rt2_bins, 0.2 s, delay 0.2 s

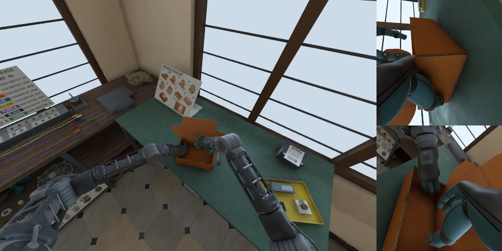R 579 116 107, 19 -2 -98, 15 99 1, 58, tips 15 10 124, 21 83 125, 4 83 125, -13 83 121. L 577 266 28, 74 19 -64, -25 97 -1, 5, tips 11 -37 123, 21 -57 124, 4 -58 124, -12 -58 121. Base. Camera 230 35 726, 58 29 -76, 45 -89 0

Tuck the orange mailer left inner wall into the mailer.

0 126 119 131 129 130 124 100 128 128 128 128 128 128 128 128 128 128 128 128 129 128 133 128 128 128 228 127 133 128 128 124 128 128 125 128 128 125 128 128 128 128
